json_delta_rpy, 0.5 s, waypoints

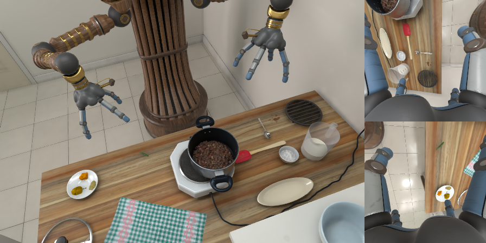R 672 -440 207, 17 15 -97, 72 -70 1, 195, tips 0 -110 179, 146 0 158, 0 109 179, -146 0 158. L 757 255 312, 21 -26 -94, -78 -63 0, 195, tips 0 110 179, 146 0 158, 0 -110 179, -146 0 158. Camera 1453 -260 1004, -62 13 -78, 30 95 -8

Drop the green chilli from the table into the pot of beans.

{"right": {"position": {"x": 20.3, "y": 20.1, "z": -24.5}, "rotation": {"roll": -1.4, "pitch": -0.3, "yaw": -2.8}, "grip": 0.85, "thumb": {"thumb_x": 0.0, "thumb_y": 16.3, "thumb_z": 0.2}, "index": {"index_x": 0.4, "index_y": 0.0, "index_z": -0.5}, "middle": {"middle_x": 0.0, "middle_y": -18.6, "middle_z": 0.4}, "ring": {"ring_x": -0.4, "ring_y": 0.0, "ring_z": -0.5}}, "left": {"position": {"x": 30.6, "y": -3.0, "z": -37.9}, "rotation": {"roll": 3.8, "pitch": -1.5, "yaw": -5.4}, "grip": 0.85, "thumb": {"thumb_x": 0.0, "thumb_y": -16.2, "thumb_z": 0.2}, "index": {"index_x": 0.4, "index_y": 0.0, "index_z": 0.2}, "middle": {"middle_x": 0.0, "middle_y": 18.9, "middle_z": 0.4}, "ring": {"ring_x": -0.4, "ring_y": 0.0, "ring_z": 0.2}}}
